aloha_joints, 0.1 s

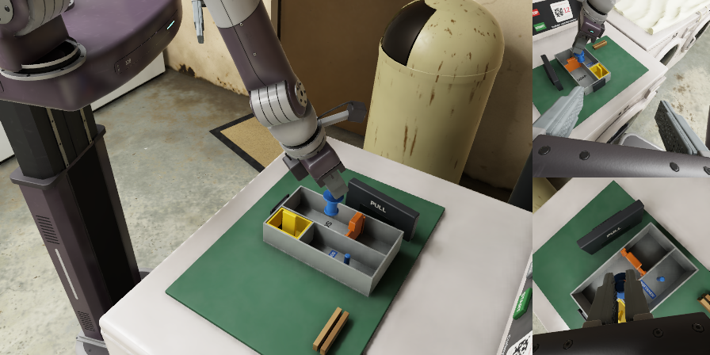R joints 1 27 58 70 86 19 58, 526 -128 150, 39 32 -87, 62 -78 -1, 14. L joints 15 -8 47 139 97 55 -1, 275 60 316, 32 -75 -58, -93 -37 -4, 94. Torso joints 942. Camera 577 -749 680, -21 74 -64, 96 27 0
[0.269, -0.136, 0.822, 2.431, 1.689, 0.954, -0.019, 1.00, 0.026, 0.476, 1.015, 1.217, 1.508, 0.332, 1.015, 0.15, 0.942]

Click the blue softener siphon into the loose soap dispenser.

[0.270, -0.137, 0.822, 2.433, 1.688, 0.954, -0.019, 1.00, 0.094, 0.558, 0.928, 1.194, 1.472, 0.316, 1.077, 0.00, 0.942]
